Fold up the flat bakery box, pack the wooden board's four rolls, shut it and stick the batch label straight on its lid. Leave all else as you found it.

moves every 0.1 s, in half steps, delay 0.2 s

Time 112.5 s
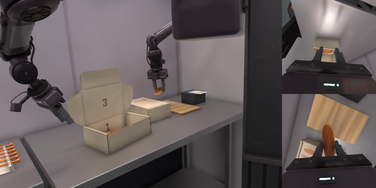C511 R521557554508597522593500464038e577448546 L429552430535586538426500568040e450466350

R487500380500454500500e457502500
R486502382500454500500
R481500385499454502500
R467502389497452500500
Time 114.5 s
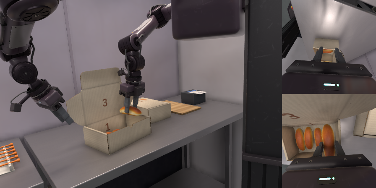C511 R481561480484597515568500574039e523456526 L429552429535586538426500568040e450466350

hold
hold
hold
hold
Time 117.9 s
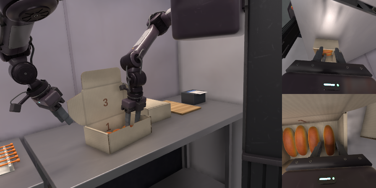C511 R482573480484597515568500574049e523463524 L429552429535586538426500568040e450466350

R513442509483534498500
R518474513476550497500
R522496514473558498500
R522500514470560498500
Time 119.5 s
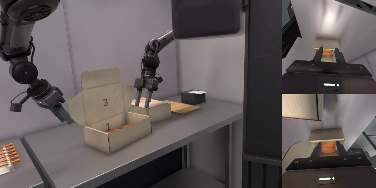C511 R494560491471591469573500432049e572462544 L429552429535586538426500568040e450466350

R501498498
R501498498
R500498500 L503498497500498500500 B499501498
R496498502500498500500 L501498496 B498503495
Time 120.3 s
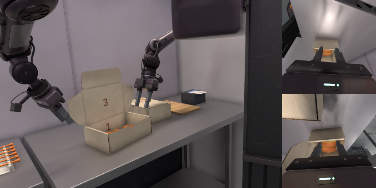C511 R493560491471590468574500432049e573463542 L429552429534586538426500567040e449466348

R480500504501494498500e469498499 L498498487500494500500 B494509483
R479498503500492500500e469496499 L496498486500492500500 B493509481
R475498505502492501500 L495498488500492500500 B493510480
R476500503502492501500 L493498486500492500500 B492511479
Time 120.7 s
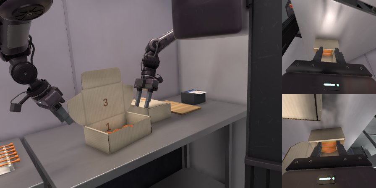C511 R493560491472591468574499432049e575462537 L429552429535586538426500567040e447466347

R475498505500492500500 L495500485500492500500 B492511478
R475498505500490500500 L496500483500490500500 B492511477
R473498506500490500500 L495498485500490500500 B492511477
R475500505500492500500 L493498486500492500500 B492512477
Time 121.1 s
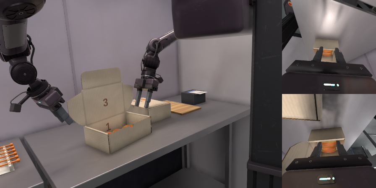C511 R493560491472591469574500433049e578463529 L429552429535586538426500567040e445465345

R475498505500492500500 L493498486500492500500 B492511478
R475498505500492500500 L495498485500490500500 B492511479
R478498504500492500500 L496498486500492500500 B492510480
R480498504502492501500 L498498487500492500500 B493510481
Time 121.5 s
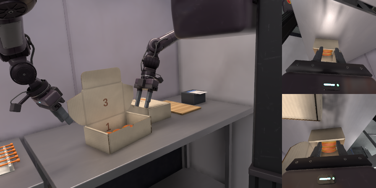C511 R493560490472591468574499432049e580463521 L429552429535586538426500567040e442465343

R483498504502494501500 L498498490502494501500 B494508483
R485500505500494500500 L497500492500494500500 B495507485
R486500504 L498500493500494500500 B495506487
R492500503500496500500 L500498494 B496505490
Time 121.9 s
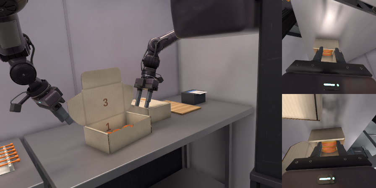C511 R493560490472591469574500432049e581463515 L429552429535586538426500567040e439465342

R494498500 L501496493500498500500 B497504492
R497498500500498500500 L501496496 B498503495
hold
hold
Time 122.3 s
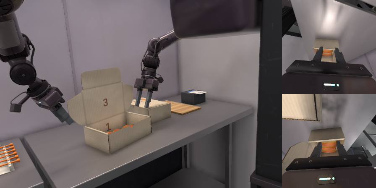C511 R494560490472591469573500432049e581464512 L429552429535585538426500568040e438464342

hold
hold
hold
hold
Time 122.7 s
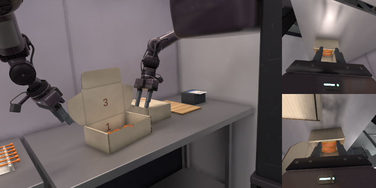C511 R493560490472591469573499432049e581464512 L429552429535586538426500568040e438464342

R500506497500500500539 L482498524501500498460
R497516495 L461498551
R495522496 L459498565501500498500
R497522497 L466500566503500500500
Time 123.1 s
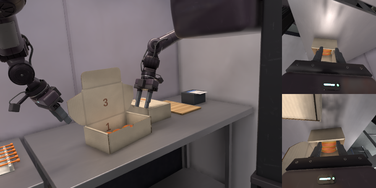C511 R493561490472591469573500432049e580465512 L424552434536585539426501568040e437466349

R498520496502500501500 L482502561503500500500
R498518493 L497504556
R498522493 L518506550
R498526493 L537510540
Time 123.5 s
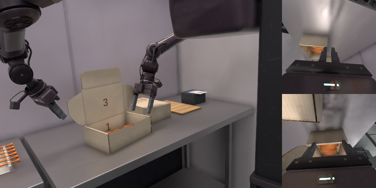C511 R491567489472591469573500432088e578467511 L419553449537584540427500568000e437468364

R498516493 L549510505
R501516496 L553508472502500501500
L553510467506498505500
R501516496 L552512479511496512500
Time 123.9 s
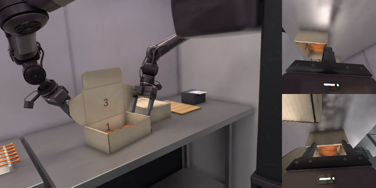C511 R491568489471590468574500432088e577468510 L429555451536584540426499568000e437470361

L555514500518492521500
L552512519524488534500
L546508532523486547500e515510455
L535504539520482557500
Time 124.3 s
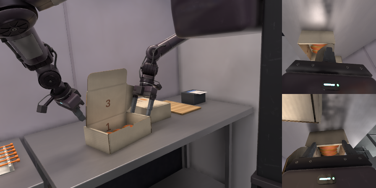C511 R491568489471590468574500432088e576468510 L439557450519583553424478562000e440473345

L526500544509480563500
L516496549496478565500
L508496552487480555500
L499498550484484542500
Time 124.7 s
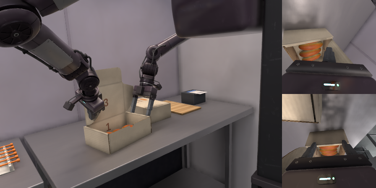C511 R491568489471591469574500432088e576468510 L444558458473578557435442549000e443479347

L489498543488490526500
L484500531492496512500
L486500517
hold
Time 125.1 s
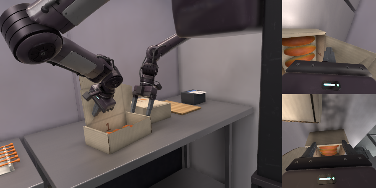C511 R491568489471590468573500432087e576468510 L443558467452575547444433550000e445485360

L497500503
hold
hold
hold
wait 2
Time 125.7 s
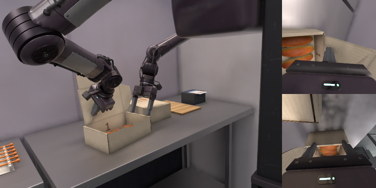C511 R491568489471590469573500432087e576468510 L443558467452574547445433550000e445485361

hold
L501500498
L510498482504502495500
L517498465509506489500
L511500451515512473500e488466429
L501502448519518453500e488452413
L485502453514522441500
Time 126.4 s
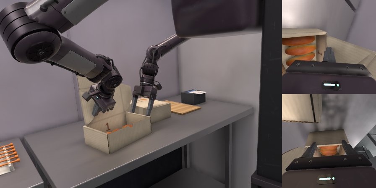C511 R491568489471590468573500432087e576468510 L445558462459575552442435549000e443481351

L478500462506522439500
L469496468492518442500
L468494472481516452500
L481492486485510471500
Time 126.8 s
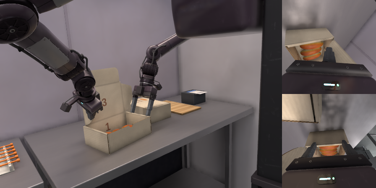C511 R491568489471590469573500432087e576468510 L441558452505580559426464556000e441473342

L493496496
hold
hold
hold
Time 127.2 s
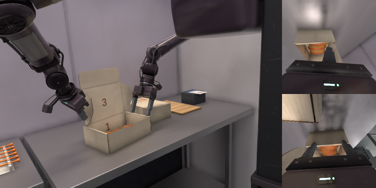C511 R491568489471590469573500432087e577468510 L438557450518583553424477561000e440472345

hold
L499500502
L500500503
L500500503
hold
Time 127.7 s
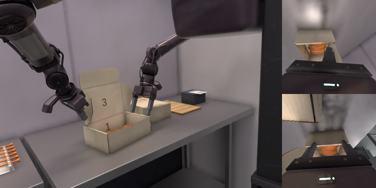C511 R491568489471590469573500432087e577468510 L438557450518583553425477561000e440472345

hold
R510484506501500498460 L511506488490502496540
R521452521500500500460 L521512476482504493540
R528434551498500506460 L528512471479504490540
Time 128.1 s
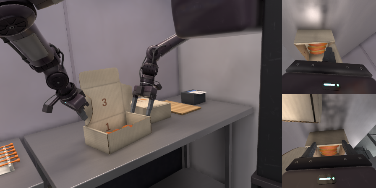C511 R491568489471590469573500432088e578468510 L438557450518583552425478562000e440472346

R540444572493500508500 L532512472480506493540
R544452586489500509460e539468510 L530512478481506494540
R533460590489500509460 L523514486486504495540
R487476579492500506460 L518518492491502495540
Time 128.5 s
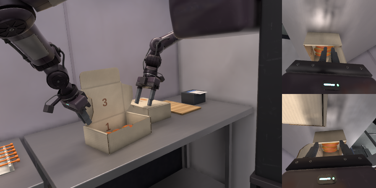C511 R499555504467588465573500432049e589460513 L444561444526589537426494567035e439472350

R440492559495500503460 L511522496494500498539
R415500537497500503468 L510522498496500499500
R415506519 L510522498497502497500
R428512485499500502500 L510524498
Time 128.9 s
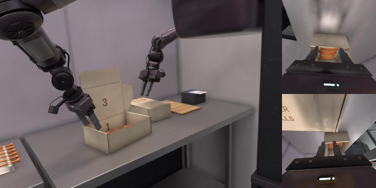C511 R492552518464584461573500432011e576460512 L447565444528591532427499568085e439474353

R449514455 L511524502
R498512445 L509516502
R537508445502502501500
R543510450506504505500e572508515
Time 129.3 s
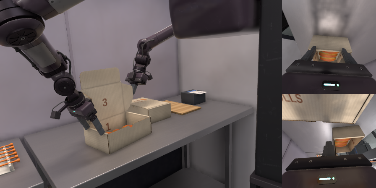C511 R479555511463584460573500432000e568463509 L448568444530590532427500569088e440476355

R526512449511504512500e563510510
R503514444521506521500 L507516498
R486512446532512528500
R473508452544516528500
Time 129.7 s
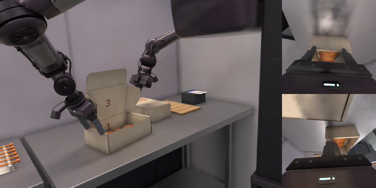C511 R485557502456584467571509430000e584466512 L448568444529590531428500569088e440476355

R466506460556518525500
R461502469562520511500
R455496479564522500500
R450496488556518493500
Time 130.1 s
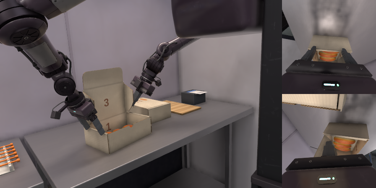C511 R478558493440580510556550434000e586472510 L448568444529590531427500569088e440476355

R450498496543514490500
R457500507526510491500
R468500512512504495500
R482500511505502497500
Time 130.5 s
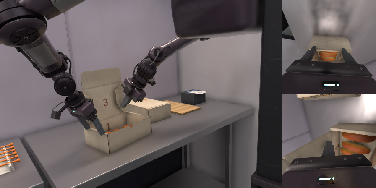C511 R469558492448575541553566447000e569478504 L448568444530590532427500569088e440476355

hold
hold
hold
hold
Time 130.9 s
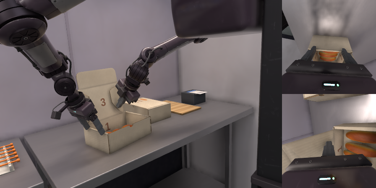C511 R466558494450574544554567448000e566478503 L448568444529590532427500568088e440476355

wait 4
R500500500499498502500
R518498492496496505500e514486512
R539498486489494506500
R551500494471488512500
R553502506451482516500
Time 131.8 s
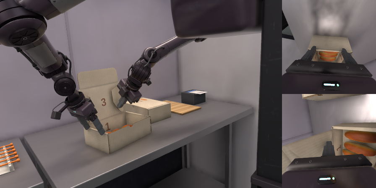C511 R472558491446575537553565446000e570476505 L448568444530590532427500568088e440476355

R547500519441480510500
R537498527438478501500
R528496535442480487500e516468512
R526486534456484475500
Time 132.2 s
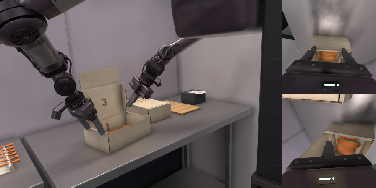C511 R481558495440580495559541431000e589470511 L448568444529590532427500568088e440476355

R533450510477490472500
R543418484497494473500
R538400475510496477500
R523394477511498478500e477440509
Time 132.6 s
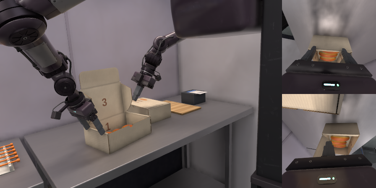C511 R487548497455587480569520430000e589461513 L448568444529590532427500568088e440476355

R497394482510498482500e458438506
R473392485510500485500
R458398487511502488500
R445406487509502489500
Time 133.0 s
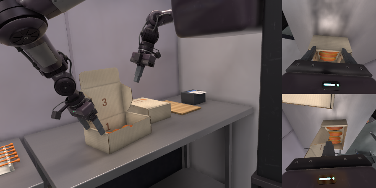C511 R488525492467593487572516432000e582448514 L448568444529590532427500568088e440476355

R425430488509502489500e397436472
R406456490508502488500e378428452
R393476492508502488500e369444434
R399486491505500491500e383468427
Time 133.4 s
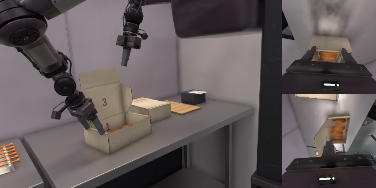C511 R471509490475597493572514432000e561434508 L448568444529590532427500568088e440476355

R440492496502500494500e427492450
R483496501e475500480
hold
hold
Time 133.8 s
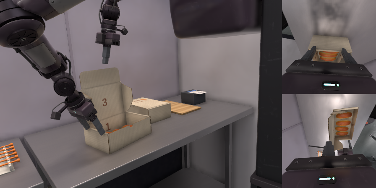C511 R457507489480598496572512432000e544430498 L448568444530590532427500568088e440476355

hold
hold
R498502499
R500504500
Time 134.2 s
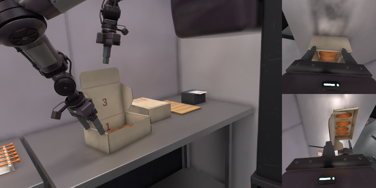C511 R457507489480598496572512432000e545430498 L448568444529590532427500568088e440476355

hold
hold
hold
R506510500
R508520499500498500500
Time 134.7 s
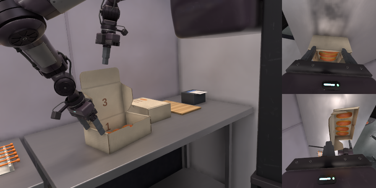C511 R457508489480598496572512432000e544430498 L448568444529590532427500568088e440476355

R507524501
R507520498
R516512488
R529510475497500497500
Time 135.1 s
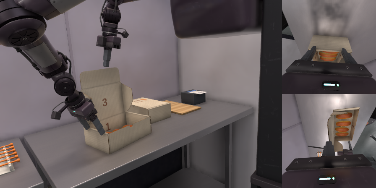C511 R458512489480598495573512433000e545433499 L448568444529590532427500568088e440476355

R543516463492500493500
R554522454491500489500
R551532457491500489500
R541542465491500489500e508508507
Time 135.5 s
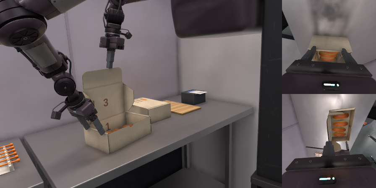C511 R464513483482598493573508432000e549434502 L448568444529590532427500568088e440476355

R535554469e503506503
R528560477495500496500e506514505
R523558480e505526507 Le499498507
R519552485502500501500
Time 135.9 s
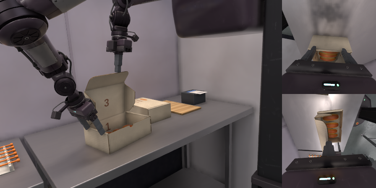C511 R473520475488599488573501432000e551435503 L448568444529590532427500568088e440476355

R512542492509500511500
R505532497517500520500
R504524498520500523500
R504522498522500524500
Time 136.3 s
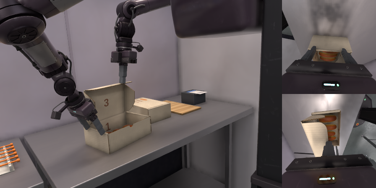C511 R476530472483598492573507432000e553439505 L448568444529590532427500568088e440475355

R502522501522500524500
R499522504522500524500
R496522505522500524500
R497518503517500520500
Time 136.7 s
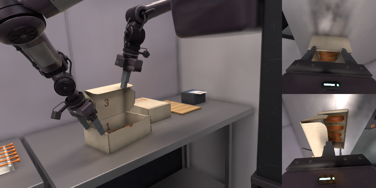C511 R476534472466594508570531435000e556442507 L448568444529590532427500568088e440475355

R500500503501500498500e490494496
R502484501484500473500
R502474501475502462500
R502468501472502459500
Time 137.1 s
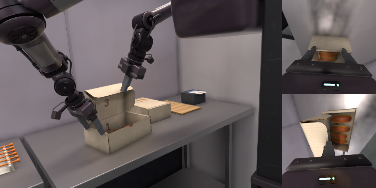C511 R475535472462591514568538438000e554441506 L448568444529590532427500568088e440475355

R492452509479502460500
R483440517488502465500e444450454
R467440529498502477500e441430440
R452448543509500487500e443438434
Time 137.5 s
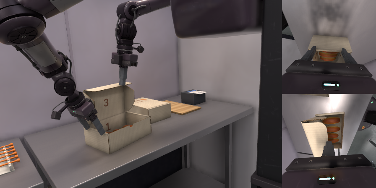C511 R474527473491600497574505433000e545435500 L448568444529590532427500568088e440475355

R441472555e446476440
R442498558501500498500
R463504539
R488502516
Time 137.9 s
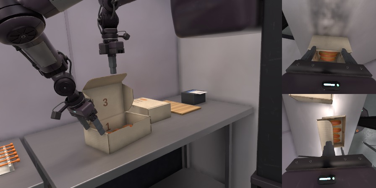C511 R463518483500600500574500432000e533428487 L448568444530590532427500568088e440475355

R503500503
hold
hold
hold
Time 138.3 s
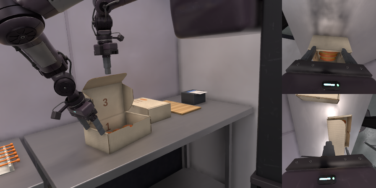C511 R460519487500600500574500432000e532429486 L448568444529590532427500568088e440475355

R503500503
hold
hold
R504500501
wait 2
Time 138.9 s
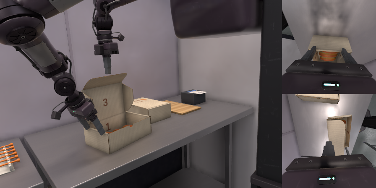C511 R460519487500600500574500432000e532429486 L448568444529590532427500568088e440475355

R502500501500500500540
R503500503500500500540
R504500501500500500540
R503500500500500500540
R503500500500500500540
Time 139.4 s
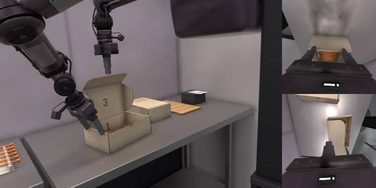C511 R460519487500600500574500432006e532429486 L448568444529590532427500568088e440475355

R504500501500500500538
hold
R502498501
hold
